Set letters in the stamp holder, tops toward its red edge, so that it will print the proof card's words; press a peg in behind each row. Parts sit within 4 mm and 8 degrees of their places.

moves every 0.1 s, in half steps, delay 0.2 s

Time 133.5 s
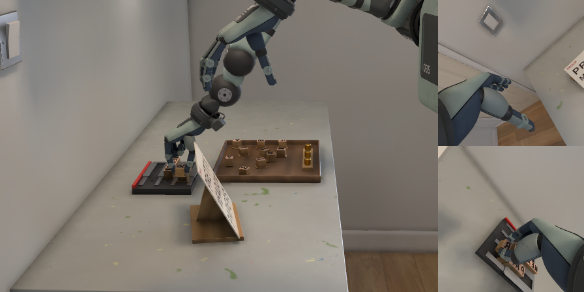C516 R475618638492600502401492513009t513523604i513550606m506538553r492536547e542513642 L508550526500600500600500510081t513510603i518411604m503411605r489410602e593486498

R506508521
R505502528
R505500531
R504502520
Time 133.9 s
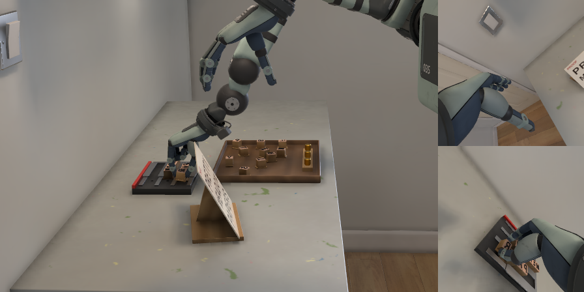C516 R476621642486599503402485513009t513523604i513550606m506538553r492536547e541516644 L507550526500600500600500510081t513510603i518411604m503411605r489410602e593486498

R503506508
R506504500
R508502499
R507500498500500494500
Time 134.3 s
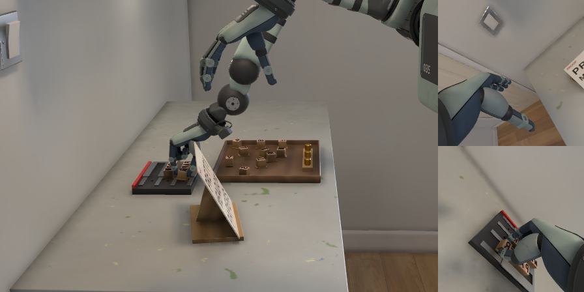C516 R476623644486599503402485513009t513523604i513550606m506538553r492536547e541517645 L507550526500600500600500510081t513510603i518411604m503411605r489410602e593486498

R504500498499500489500
R501502499499500483500
R499502499497500479500
R499502499
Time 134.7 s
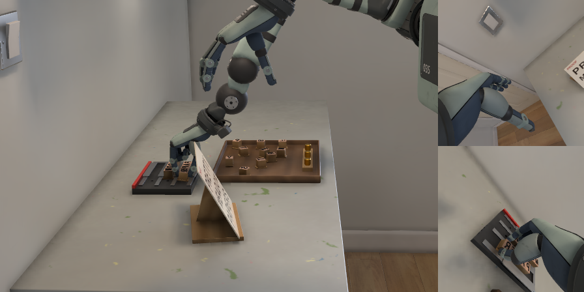C516 R477623644491600502401491513008t513523604i513551606m506538553r492536547e541516645 L507550526500600500600500510081t513510603i518411604m503411605r489410602e593486498

R500502500500500494500
hold
R501500501t501513496i503484494
hold
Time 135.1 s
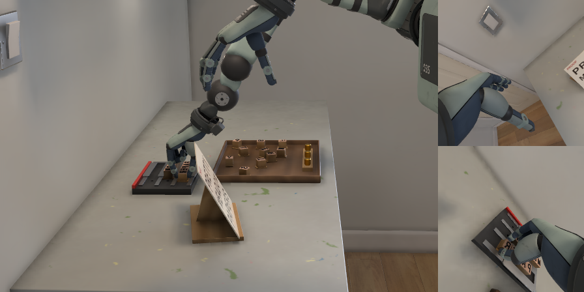C516 R476624644499600501401499514008t513523604i513551606m506538553r492536547e541517645 L508550526500600500600500510081t513510603i518411604m503411605r489410602e593486498

hold
R501498501t500510498i502488496
Rt500503500i500496499
Rt500499500i499500500
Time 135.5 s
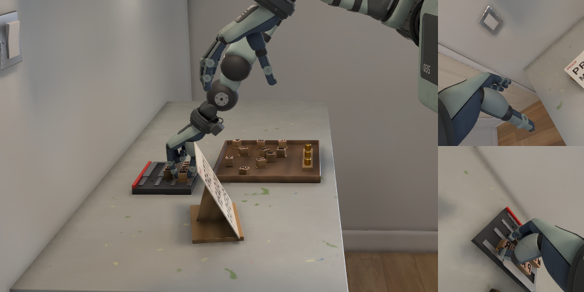C516 R476624644500600502401499514008t513523604i514551606m506538553r492536547e541517645 L507550526500600500600500510081t513510603i518411604m503411605r489410602e593486498

R503496500i499501500
Ri500501500
R500494500t500499500
R500486500t500497500i500503500
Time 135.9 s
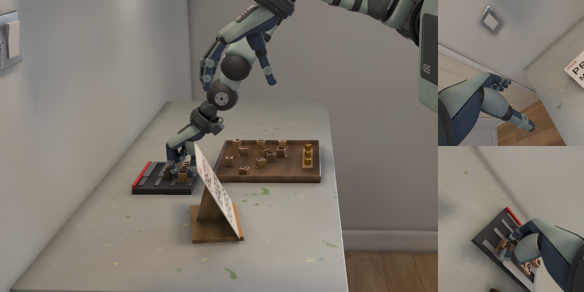C516 R476623644500600502401499514011t512521604i513552606m506538553r492536547e541517645 L507550526500600500600500510081t513510603i518411604m503411605r489410602e593486498

R504476501t500493500i500508499m500499502r500499502
R512468505500502500500t501491500i500512499m500500504r500498505
R526466510500508500500t501492500m500498506r500498506
R558478522500520500500t500496500m500499506r500499505
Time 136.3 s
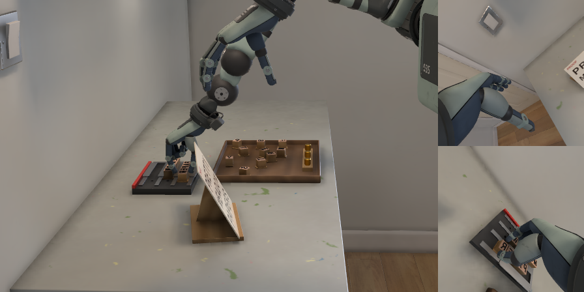C516 R477620644499600502401499514017t512517604i513557606m506537554r492535548e542515645 L507550526500600500600500510081t513510603i518411604m503411605r489410602e593486498

R591494533499530499500t500499500m499500505r500500504
R609508540499536499500t500501500m499501504r500500503
R610512542500536500500t500502500
R591510536500530500500m500500501
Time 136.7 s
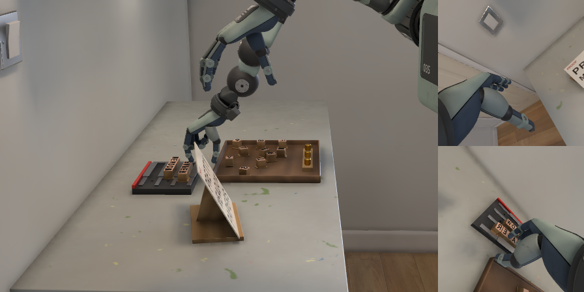C516 R491617649500600501405500530026t513512604i513565605m505536561r492534554e546507647 L508550526500600500600500510081t513510603i518411604m503411605r489410602e593486498

R568508526500524500500
R542504516500514500500
R519502506500506500500
R506500502
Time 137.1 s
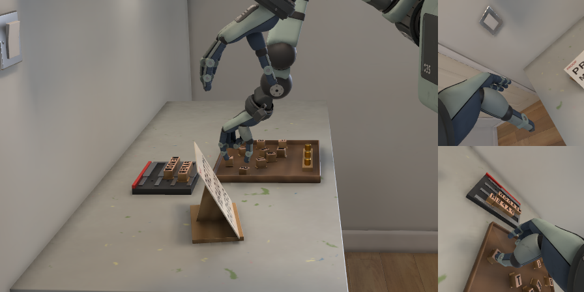C516 R509619655500600500413499549025t513514604i513565605m505537562r492534555e547504647 L508550526500600500600500510081t513510603i518411604m503411605r489410602e593486498

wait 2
R504498501
R508498499
R510500498
R511500496
